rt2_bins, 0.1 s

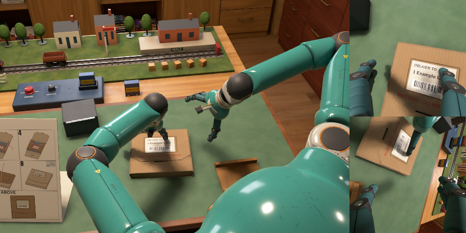R 490 -224 148, 57 4 -82, 82 -11 56, 126, tips 0 -73 146, 12 72 146, -12 72 147. L 614 -82 52, 42 -7 -90, -43 -89 -14, 126, tips 0 76 145, 12 -74 147, -12 -74 147. Base. Camera -163 404 920, 60 -48 -65, -63 -78 0

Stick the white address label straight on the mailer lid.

0 128 128 128 128 128 128 0 128 128 128 128 128 128 128 128 128 127 128 133 128 128 128 0 128 128 128 128 128 128 128 128 128 128 128 128
